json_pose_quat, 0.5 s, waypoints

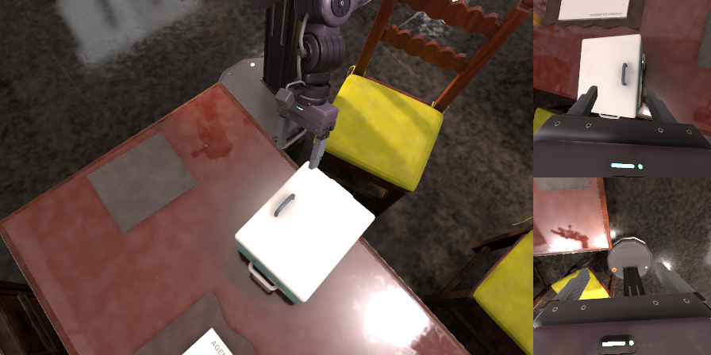R 372 57 369, 0 0 -100, 0 -100 0, 110. L 416 581 331, 42 33 -85, 12 -94 -31, 80. Camera 684 770 997, -26 -26 -93, -77 64 3
{"right": {"position": [0.372, 0.057, 0.369], "rotation": [0.001, 1.000, 0.000, -0.001], "gripper": 0.110}, "left": {"position": [0.416, 0.581, 0.331], "rotation": [0.165, -0.961, -0.025, -0.220], "gripper": 0.080}}

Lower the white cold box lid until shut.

{"done": true}
